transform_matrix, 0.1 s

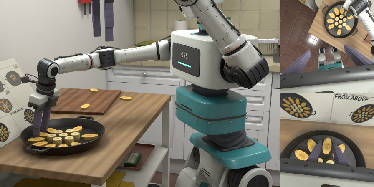R 638 -235 24, 16 -16 -97, -68 -74 1, 39. L 440 -19 405, 0 0 -100, 0 -100 0, 128. Base. Camera 804 1228 556, -36 -90 -26, -93 37 -1
right matrix: 0.719 -0.677 0.156 0.638 -0.658 -0.736 -0.160 -0.235 0.223 0.012 -0.975 0.024; gripper: 0.039
left matrix: 1.000 0.000 0.000 0.440 0.000 -1.000 0.000 -0.019 0.000 0.000 -1.000 0.405; gripper: 0.128
base: 0.000 0.000 0.000

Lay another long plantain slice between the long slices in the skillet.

right matrix: 0.719 -0.677 0.158 0.636 -0.660 -0.736 -0.152 -0.238 0.219 0.005 -0.976 0.052; gripper: 0.049
